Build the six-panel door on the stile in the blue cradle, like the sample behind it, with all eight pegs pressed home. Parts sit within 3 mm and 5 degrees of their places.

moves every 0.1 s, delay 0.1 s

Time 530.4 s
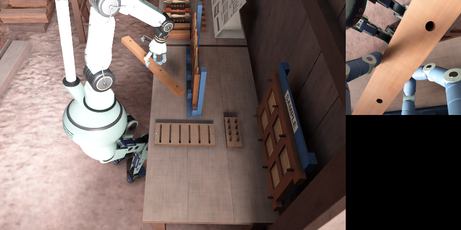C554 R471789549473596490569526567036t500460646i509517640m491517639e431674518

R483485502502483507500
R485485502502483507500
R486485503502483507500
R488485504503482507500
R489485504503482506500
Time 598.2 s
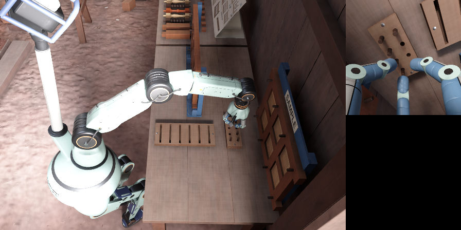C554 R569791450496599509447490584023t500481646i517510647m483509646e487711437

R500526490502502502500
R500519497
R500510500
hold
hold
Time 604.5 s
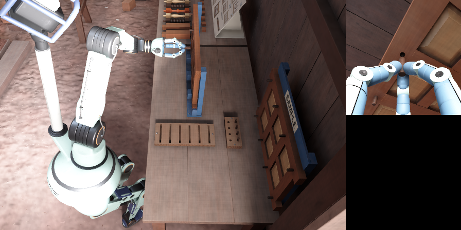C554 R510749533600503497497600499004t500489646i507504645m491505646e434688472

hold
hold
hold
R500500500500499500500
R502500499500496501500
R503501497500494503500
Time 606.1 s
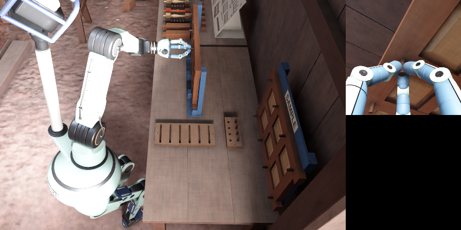C554 R516749533600505503495600499004t500489646i507504645m492505646e436687469

R504500500
R508500500
R510500500
R509500500
R508500500t500519488m519484484
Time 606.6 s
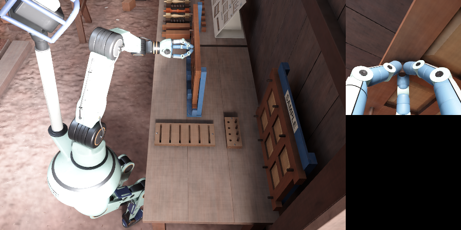C554 R519749533600505503495600499004t500489646i507504645m492505646e437687469

R510500500
R511501500
R511501500t500518490i479488484m522488484
hold
R511500500
hold
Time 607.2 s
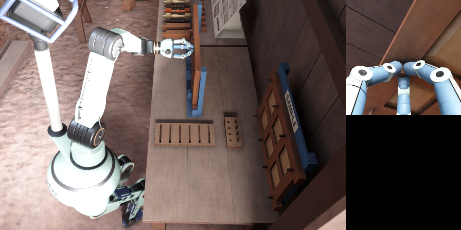C554 R520749533600505504495600499003t500489645i507504645m492506645e438687469

hold
R506501500t500513493i484490489m516489489
R502501500t500505498i494496497m506496497
R501501500t500499500i501500500m499500500
R501500500t500497500i502502500m498502500
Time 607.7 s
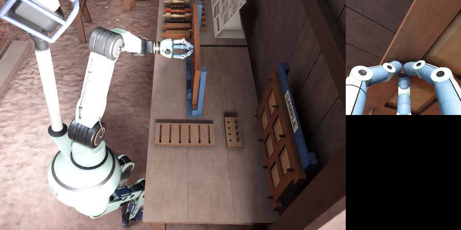C554 R520749533600505504495600499004t500488646i507505645m492506646e437687469

R501500500t500495500i504502500m496502500
R500500500t500493500i507504501m493503500
R496500500i508504502
R491500500t500497501m495502501
R486499501i503501501
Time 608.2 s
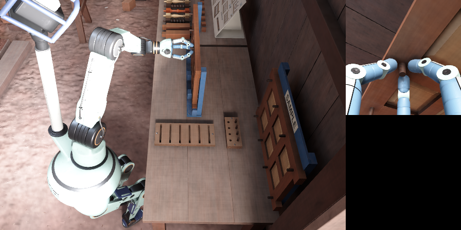C554 R519749533600505503495600499020t500481646i515509646m485509646e437687469

R483498501
R488498500
hold
hold
hold
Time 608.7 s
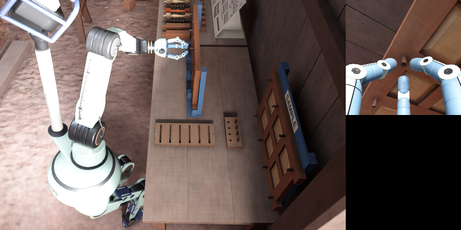C554 R513748533600505504495600499023t500480647i517509647m484510646e435686468

R498494494503502502500
R495487486506505504500
R496482478508508507500
R500480473510511509500
R505480471511512509500
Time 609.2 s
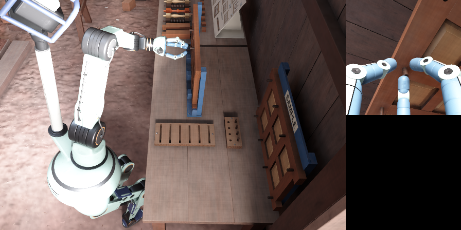C554 R512743526599513495488599509023t500480647i517509647m484510646e433682463

R508481471510513508500
R512483471510513508500
R515484471511512509500
R517485470511512508500
R518486469511513508500
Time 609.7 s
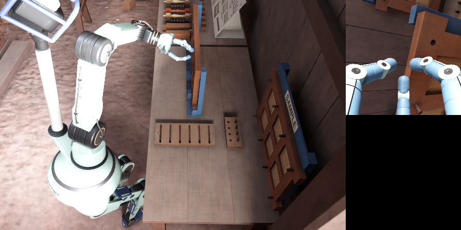C554 R518734509592531478477592533023t500480647i517509647m484510646e431677451

R520489470511513508500
R520490470511512507500
R520492470511512507500
R521495470511512507500
R521499472511512507500
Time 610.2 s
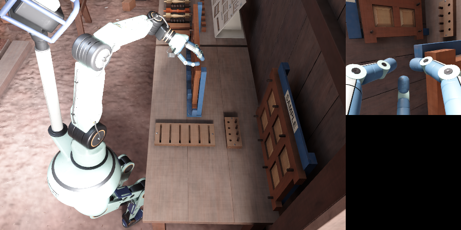C554 R528729492579550466475578557023t500480647i517509647m484510646e431675444

R521503473511512508500
R520507475511512508500
R520511476512512508500
R520515479512512507500
R521518481511512507500
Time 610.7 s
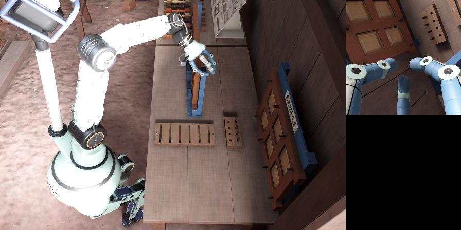C554 R539733478562569463480560577023t500480647i517509647m484510646e435676444

R521521484511512507500
R521523486512512507500
R520525488512511507500
R520526490512511506500
R521527492512512506500
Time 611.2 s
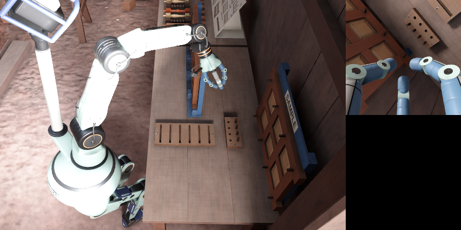C554 R550746470544584467492539592023t500480647i517509647m484510646e446681447

R521528494513512506500
R521529496513512506500
R521529498512512505500
R521530499512512505500
R520530500513512505500
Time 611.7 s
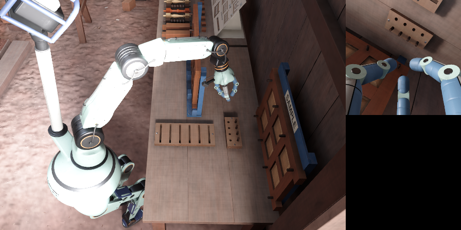C554 R561762468527594480512518598023t500480647i517509647m484510646e462690449

R520531501513512505500
R520532502513512505500
R520533503513512505500
R519534503513512505500
R518537503513512505500
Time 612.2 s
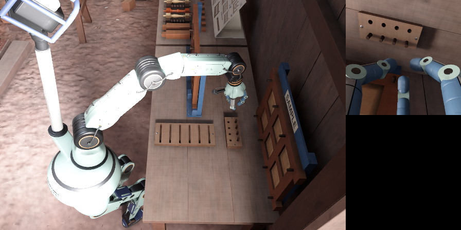C554 R571780470515599498534497594023t500480647i517509647m484510646e478704448

R517540503512511505500
R513539502509508504500
R508535501506505502500
R504527501504503501500
R501518501
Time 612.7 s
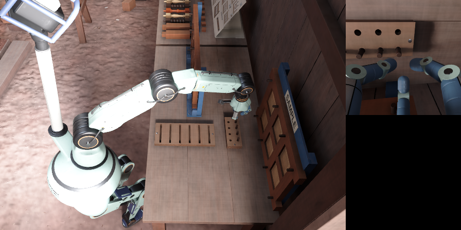C554 R578800472508599513549485586023t500480647i517509647m484510646e489719445

R500510500
hold
hold
hold
R499505499499500500500
R499510498499501500500
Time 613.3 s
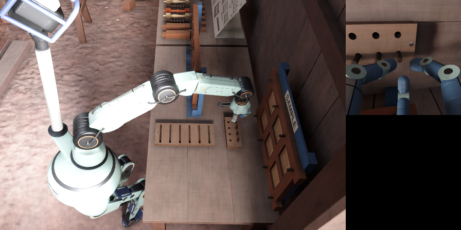C554 R578803472508599514549484586023t500480647i517509647m484510646e490721445

R500514498
R500515499
R500513500
R500508500
R500504500
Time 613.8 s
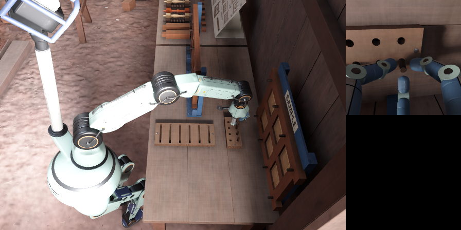C554 R578810471508599513550485585023t500480647i517509647m484510646e491723446

hold
hold
Rt500505500i495498500m504497500
hold
Rt500505500i495497500
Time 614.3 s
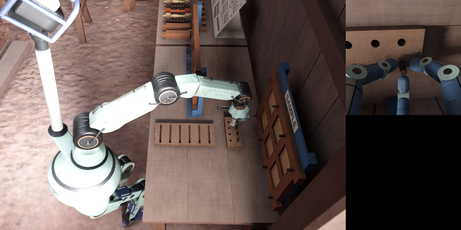C554 R578811471508599513550485585019t500483647i515509647m485509647e492723446

Rt500505500i495497500m504497500
Rt500505500i495497500m504498500
Rt500505500i495497500m504498500
Rt500501500i499499500m502499500
Rt500507496i490494494m509495495
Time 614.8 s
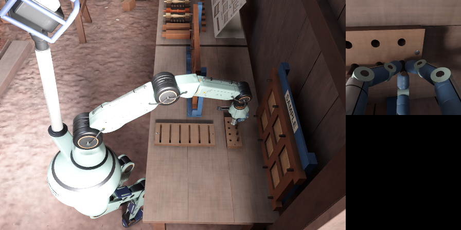C554 R578811471508599513550485585008t500489647i510506648m489506647e492723446

Rt500514492i482489487m518490488
Rt500519488i476486481m524486482
Rm523487483
Ri477488483
Rt500517490
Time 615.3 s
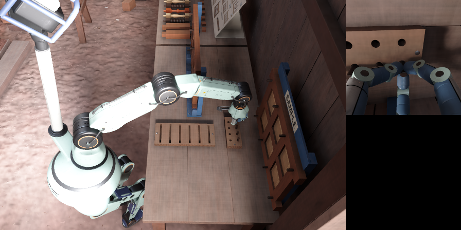C554 R578811471508599513550485585004t500491646i508504646m490505646e492723446

hold
hold
R500487500
R499474500499499500500
R493466499495495500500
R486464498491490500500
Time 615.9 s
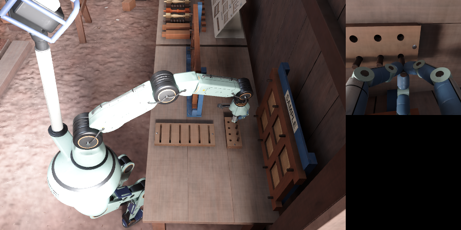C554 R577804471508599512549486586004t500491646i508504646m490506646e491721446

R483468496488488500500
R482473495487487499500
R482476494486487499500
R481475493486487498500
R481476492487487498500
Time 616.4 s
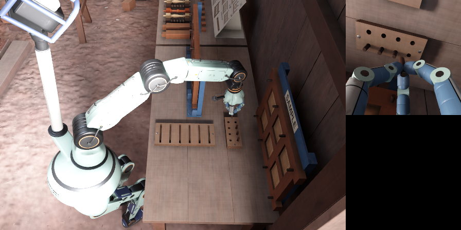C554 R568788467510599491527506596004t500491646i508504646m490506646e482709449

R481476490487488497500
R481476490487487496500
R479475489487487496500
R477477490488486496500
R476479491489486495500
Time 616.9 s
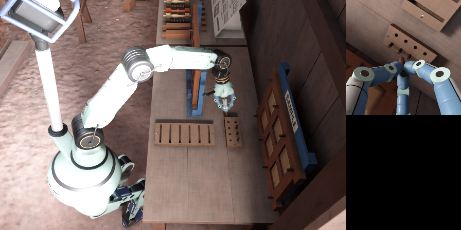C554 R558774461522593472504528596004t500491646i508504646m490506646e467694449

R473480493489486495500i477489484m523486483
R471482495490486495500
R470484498490486495500
R469486501490486495500
R468488505490486494500
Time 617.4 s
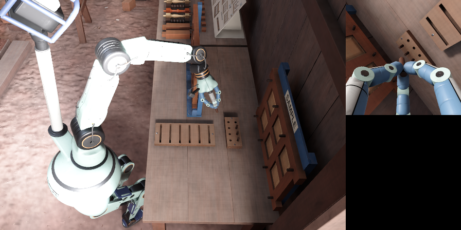C554 R543764458540584463482547587004t500491646i508505646m490505646e447681445

R469490509490486494500
R470490513490486494500
R472491515490487494500
R474491516490487493500
R477492517490487492500
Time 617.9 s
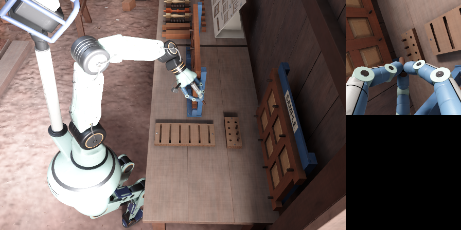C554 R527758464560570462468565569004t500491646i508505646m490505646e431674439

R480492518490488492500
R482493519490488491500
R484493519490488491500
R485494519489488491500
R486495519489489491500
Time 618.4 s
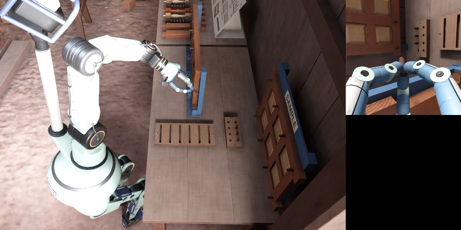C554 R517753474579551467467582547004t500491646i508505646m490505646e425672436

R487496520489489491500
R488497520489488491500
R488497519489488490500
R489497520490489490500
R489498521490488490500
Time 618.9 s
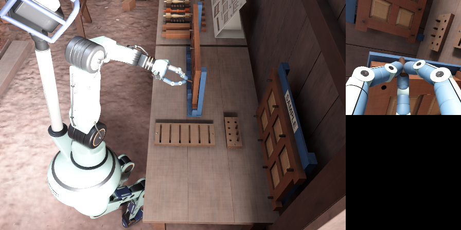C554 R510750485593530477475594522004t500491646i508505646m490505646e427673439

R490498522490488490500
R492498522490489491500i477489484m524486481
R498499520491490492500
R505500516493491493500
R511500509496495496500m523487482
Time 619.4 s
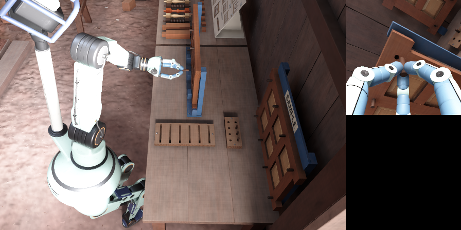C554 R507748498599511494489599501004t500491646i508505646m490505646e429675446

R514500502
R510500499
hold
hold
hold
R500500500500498500500
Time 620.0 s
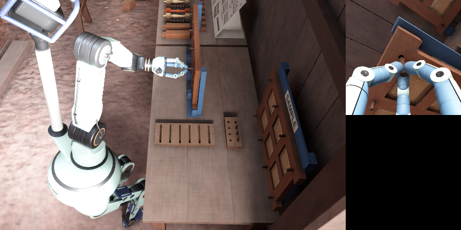C554 R512749499600509496491600499004t500491646i508505646m490505646e431676448

R502499500501496502500
R503499500501496503500
R503500500
R504500500
R505500500
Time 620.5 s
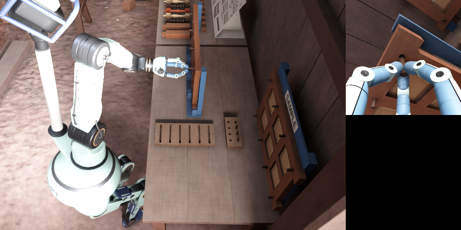C554 R513748499599511501489599499004t500491646i508505646m490505646e430675446

R506500499
R506500500
R505500500
R504500500
hold
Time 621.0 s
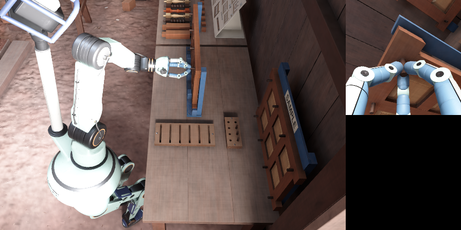C554 R515748499599511501489599499004t500491646i508505646m490505646e430675446

hold
hold
R503500500
R507500500
R509500501
R509500501
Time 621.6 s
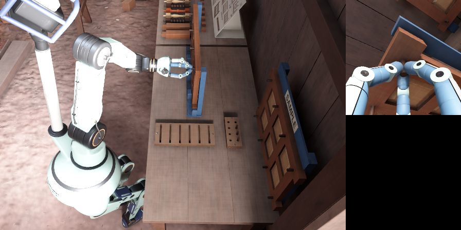C554 R517748499599511501489599499004t500491646i508505646m490505646e431676446

R508500500
R510500500
R510500501
R511500501i478486483m522487485
hold
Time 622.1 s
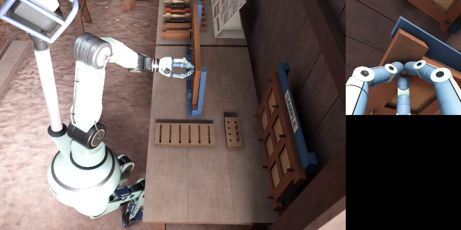C554 R519748499599511501489599499003t500491645i508506646m491506645e431676447

hold
R506501500t500512493i483490488m517490489
R502501500t500504498i493496497m506496497
R501500501t500499500i501501500m499500500
R500500500t500497500i502502500m498502500
Rt500495500i504503500m496503500
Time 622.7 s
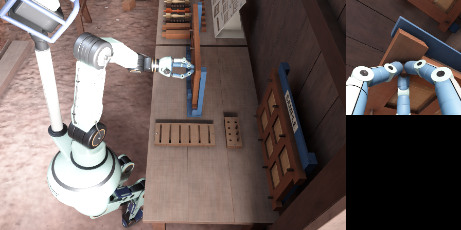C554 R519748499599511501489599499006t500490645i509505646m490506646e431676447

Rt500492500i507504500m494504500
R497500501t500492501
R491499501t500495501m497501501
R485498500
R483498500
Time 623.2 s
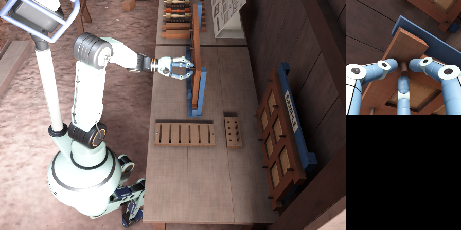C554 R517748499599511501489599499022t500481646i516510646m484510646e431676446

R489499500
R496500500
hold
hold
R498502493503503502500
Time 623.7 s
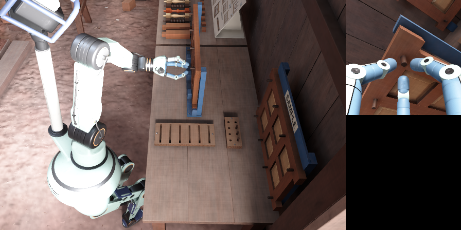C554 R513748499599511501489599499023t500480646i517510646m484510646e429675445

R496504485506505505500
R497507477508508508500
R500509472510511510500
R504510472510512510500
R507510473510513510500
